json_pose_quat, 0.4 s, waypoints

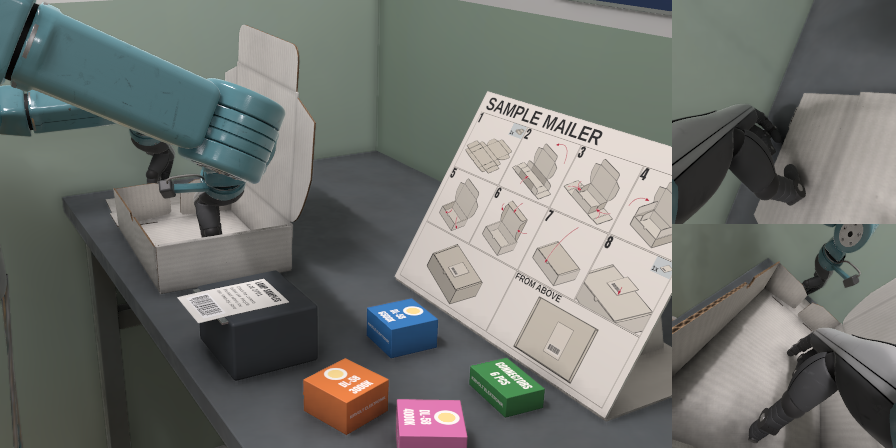R 476 10 11, 1 0 -100, 37 93 0, 75, tips 15 -15 122, 15 108 123, 6 43 75. L 544 331 -1, -17 1 -98, -63 -77 11, 24, tips 16 -19 106, 17 -74 107, 6 -43 74. Base. Camera -133 -1095 533, 57 74 -36, 79 -61 0
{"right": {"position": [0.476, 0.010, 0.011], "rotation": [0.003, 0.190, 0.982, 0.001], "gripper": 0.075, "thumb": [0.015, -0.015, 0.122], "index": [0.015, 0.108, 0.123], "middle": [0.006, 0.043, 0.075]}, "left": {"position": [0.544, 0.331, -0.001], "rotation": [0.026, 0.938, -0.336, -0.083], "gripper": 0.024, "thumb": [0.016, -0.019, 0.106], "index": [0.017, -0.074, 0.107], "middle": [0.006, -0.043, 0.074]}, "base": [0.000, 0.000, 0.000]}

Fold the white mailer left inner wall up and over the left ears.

{"right": {"position": [0.475, 0.007, -0.002], "rotation": [0.001, 0.191, 0.982, 0.000], "gripper": 0.060, "thumb": [0.016, -0.005, 0.125], "index": [0.015, 0.107, 0.123]}, "left": {"position": [0.542, 0.317, 0.007], "rotation": [0.045, 0.936, -0.337, -0.093], "thumb": [0.017, -0.019, 0.107], "index": [0.016, -0.074, 0.107]}}
